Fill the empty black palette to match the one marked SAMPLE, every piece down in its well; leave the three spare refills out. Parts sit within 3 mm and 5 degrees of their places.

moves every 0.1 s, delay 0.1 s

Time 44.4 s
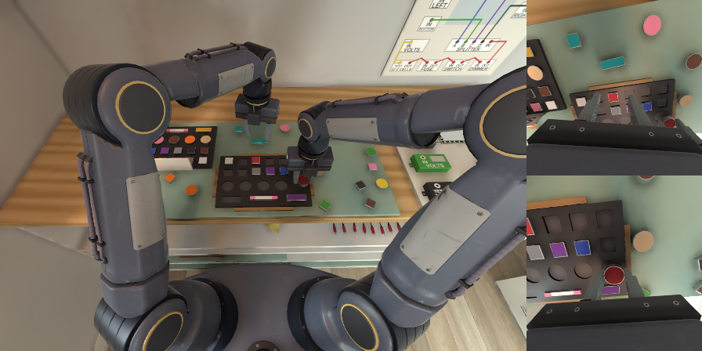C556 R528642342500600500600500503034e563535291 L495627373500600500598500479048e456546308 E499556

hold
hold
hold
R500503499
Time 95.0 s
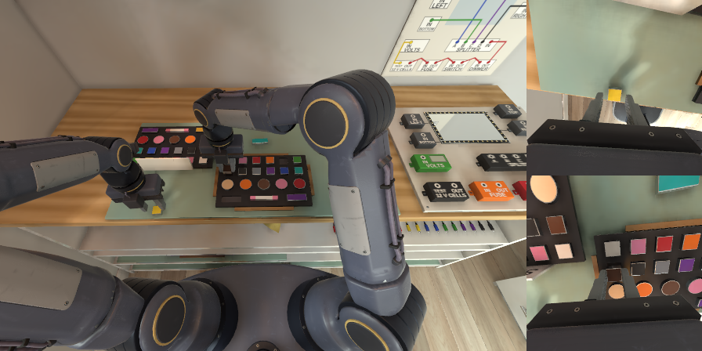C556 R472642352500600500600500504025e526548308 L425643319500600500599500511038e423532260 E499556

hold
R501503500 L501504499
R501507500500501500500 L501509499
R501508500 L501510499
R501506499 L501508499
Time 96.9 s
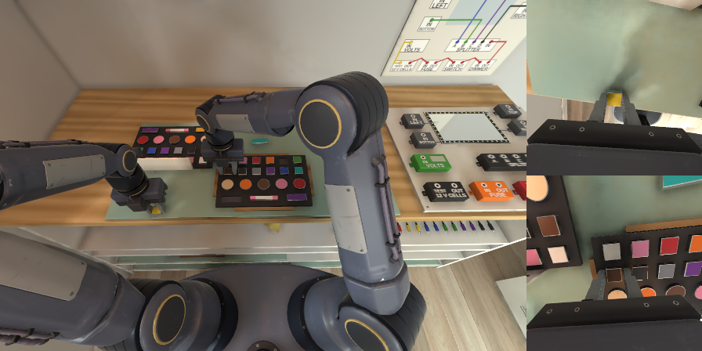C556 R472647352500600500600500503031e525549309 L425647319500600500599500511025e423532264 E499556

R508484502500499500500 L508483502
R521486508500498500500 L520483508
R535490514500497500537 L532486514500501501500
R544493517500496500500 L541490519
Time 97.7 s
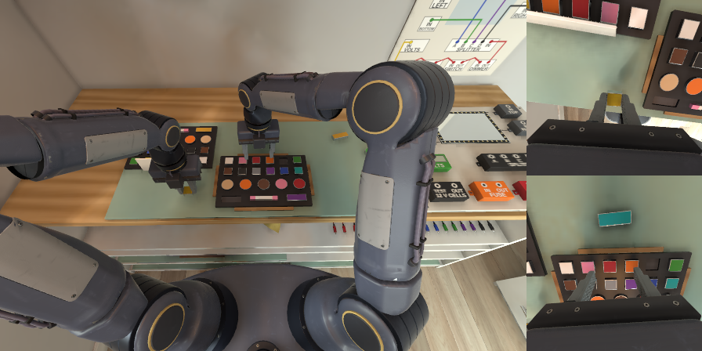C556 R499639364500600500599500510068e541545309 L450638331499600500600501509025e427532271 E499556

R550498519500496500500 L549498522501501500500
R550499519500496499500 L548498522501501500500
R548499519500497499500 L547499521500502499500
R549499520501497500500 L548500522
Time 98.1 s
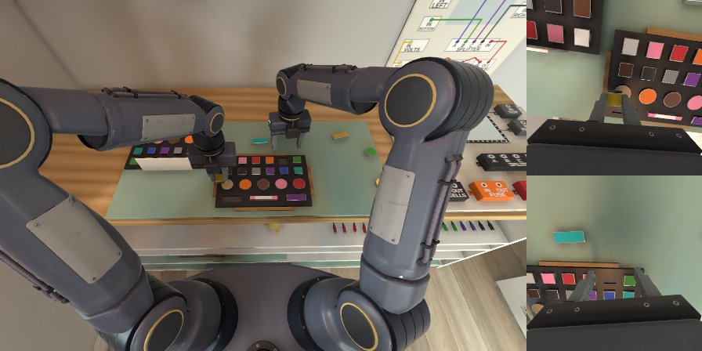C556 R520639373500600500599500516068e552545310 L471637342499600500600501508025e437533285 E499556

R550500520501497500500 L548500522
R549501519500496500500 L547500522501501500500
R548502518500496500500 L547502521
R549502519500497499500 L548503522
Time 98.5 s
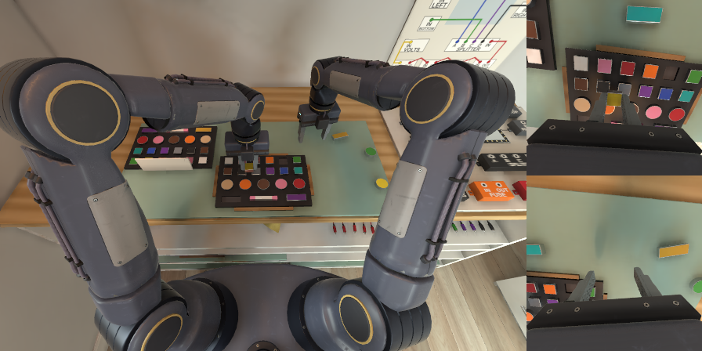C556 R541639382499600500598501521068e561548313 L492638352500600500600500506025e450538297 E499556

R548503519500497499500 L546504521500501499500
R544505518500496500500 L543505520500502499500
R536506514500497500500 L535507516
R523506509501498499500 L522508510501501500500
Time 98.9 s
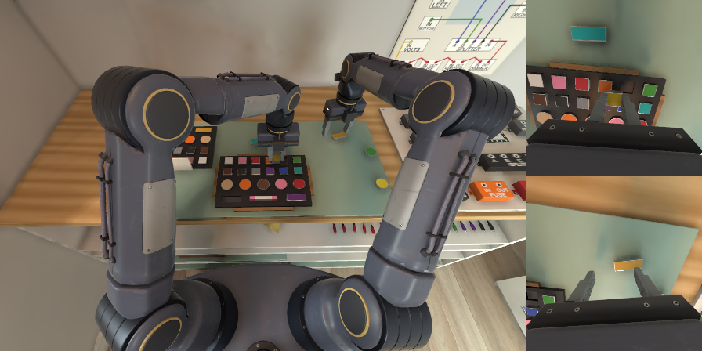C556 R561641390499600499597501526068e569554317 L511640361500600499600500504025e463546307 E499556

R513504505 L511506505
L503502501
R500500499500500500500
L499499499
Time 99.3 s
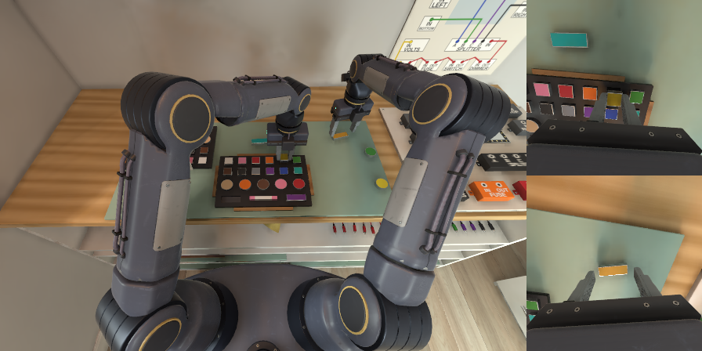C556 R566643393500600500596500527068e571557319 L515643364500600500600500503025e469550310 E499556

hold
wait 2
R497498499 L497499499
hold
hold
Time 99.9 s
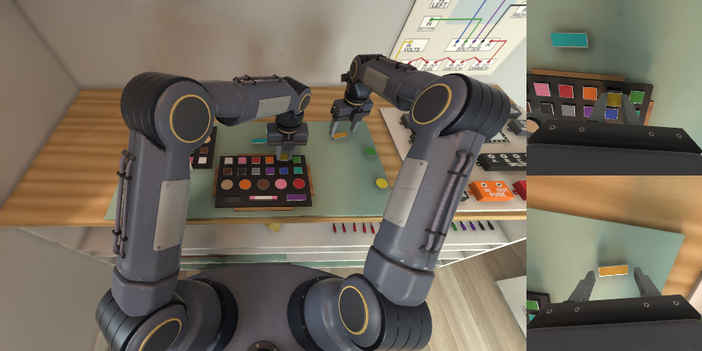C556 R566643392500600500596500528068e571557319 L515642364500600500600500503025e469550310 E499556

hold
R499504499 L500503499
R499509499500499500500 L500507499
R500510499 L499507500
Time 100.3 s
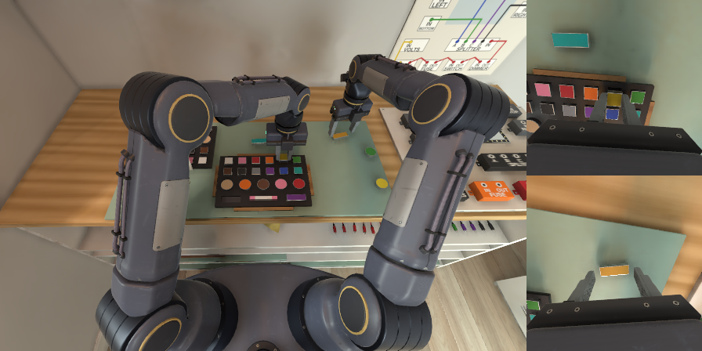C556 R566644393500600500596500528068e571557319 L515643364500600500600500503025e469550310 E499556

R500508500 L499506500
R499504499 L499504499
L500503499
L500501499
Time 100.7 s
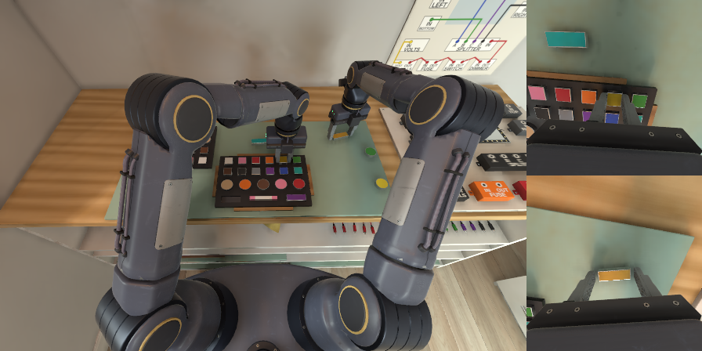C556 R566648392500600500596500528068e571558320 L515646364500600500600500503025e469551311 E499556

hold
L499500499
hold
R500499499500500500481 L499500499500500500510
L499500499500500500506
hold
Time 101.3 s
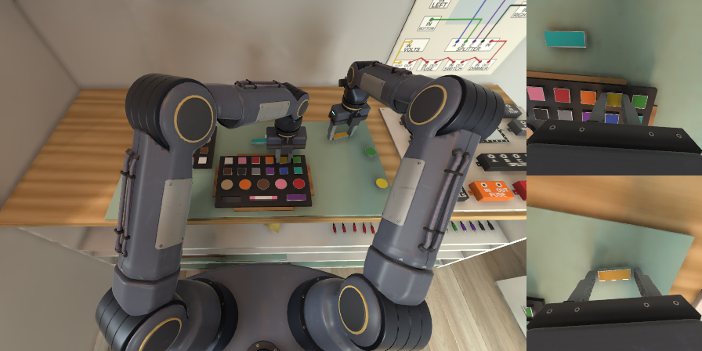C556 R566647392500600500596500528068e571558320 L515646364500600500600500503025e469552311 E499556

hold
hold
hold
R499498499 L500498499
R499492499500500500494 L500492499
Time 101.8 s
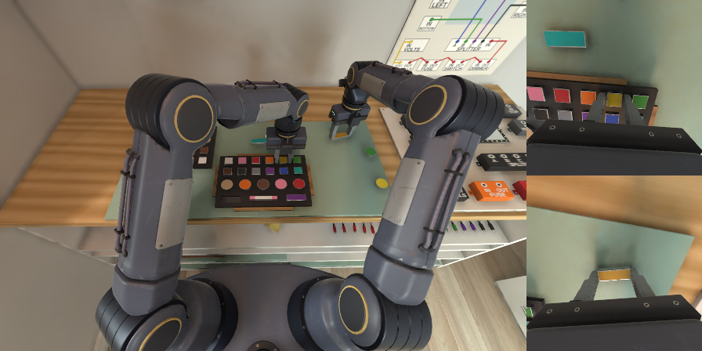C556 R566647392500600500596500528055e571558320 L515647364500600500600500504031e469552311 E499556

R497485498 L498484499
R488482492501501500500 L491477499
R476483484501503500500 L481473499500500500529
R466487476500503500500 L469473498
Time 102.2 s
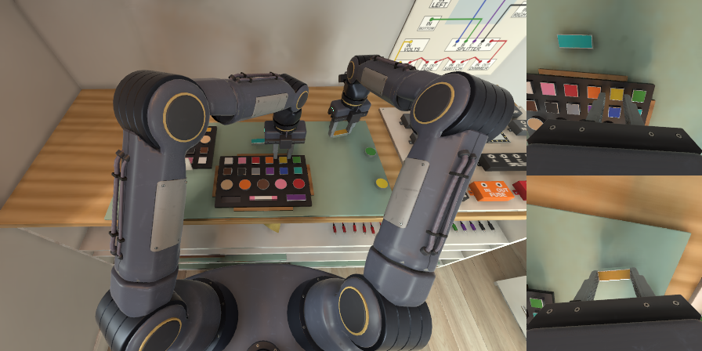C556 R562642390500600500596500527055e570555318 L513639364500600500600500503031e467549309 E499556

R460491472499503500500 L460475498
R457493470500503500500 L454478499
R456494469500503500500 L452481499
R458496470500503500500 L452484498
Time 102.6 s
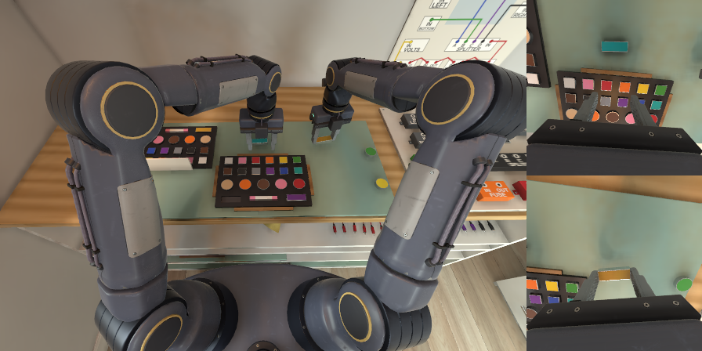C556 R546638378500600501597500523055e566547310 L495629363500600500600500504060e456542303 E499556

R457497470499504500500 L451485499
R457497470499504500500 L451487499
R457498470500503500500 L451489499
R458499470500503501500 L452489498
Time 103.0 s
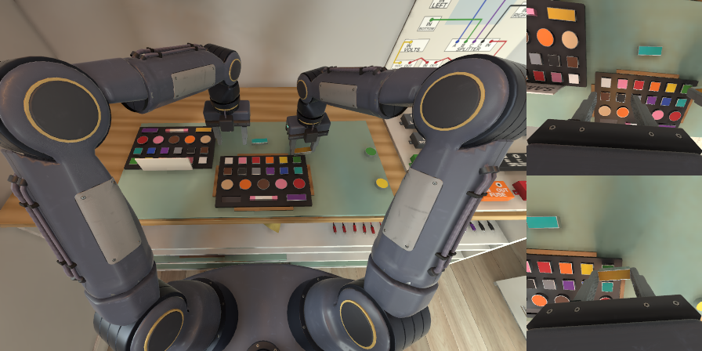C556 R527637365501600500599499517055e560541304 L474623363500600500600500503060e444538296 E499556

R458499470500503501500 L452490498
R457500470500503500500 L451491499
R457500470500503500500 L451492499
R457501470500503500500 L453494499
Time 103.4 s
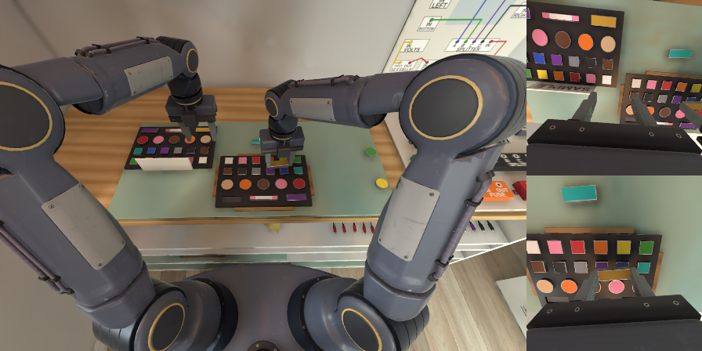C556 R509637352501600500599499513055e553538300 L453619362500600500600500503060e435536290 E499556

R457501470500503500500 L459496498
R457503470500503501500 L468497499
R458503470500503501500 L479498499
R462505472499503500500 L490499499
